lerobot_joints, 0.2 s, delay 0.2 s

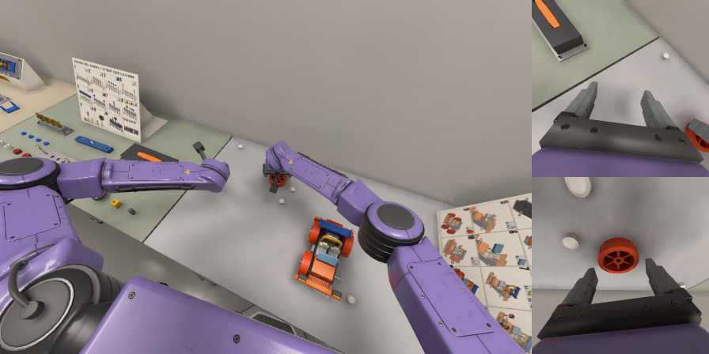R joints 77 -14 81 42 47 70 -150, 623 130 893, 41 11 -91, -26 97 0, 85. L joints 88 69 69 124 -120 -97 -44, 511 347 958, 56 44 -70, 61 -79 0, 78. Torso joints 812. Base. Camera 122 23 1521, 59 19 -79, 30 -95 0
{"right_j1.pos": 76.8, "right_j2.pos": -13.8, "right_j3.pos": 81.4, "right_j4.pos": 41.6, "right_j5.pos": 47.1, "right_j6.pos": 69.7, "right_j7.pos": -150.0, "right_grip.pos": 90, "left_j1.pos": 88.4, "left_j2.pos": 69.0, "left_j3.pos": 69.4, "left_j4.pos": 124.2, "left_j5.pos": -119.5, "left_j6.pos": -97.4, "left_j7.pos": -44.0, "left_grip.pos": 82, "t1.pos": 812.3, "forward.pos": 0.0, "left.pos": 0.0, "turn_left.pos": 0.0}

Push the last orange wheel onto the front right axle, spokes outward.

{"right_j1.pos": 74.2, "right_j2.pos": -15.4, "right_j3.pos": 80.9, "right_j4.pos": 37.7, "right_j5.pos": 47.1, "right_j6.pos": 67.0, "right_j7.pos": -150.3, "right_grip.pos": 90, "left_j1.pos": 88.4, "left_j2.pos": 69.0, "left_j3.pos": 69.4, "left_j4.pos": 124.2, "left_j5.pos": -119.5, "left_j6.pos": -97.4, "left_j7.pos": -44.0, "left_grip.pos": 82, "t1.pos": 812.3, "forward.pos": 0.0, "left.pos": 0.0, "turn_left.pos": 0.0}
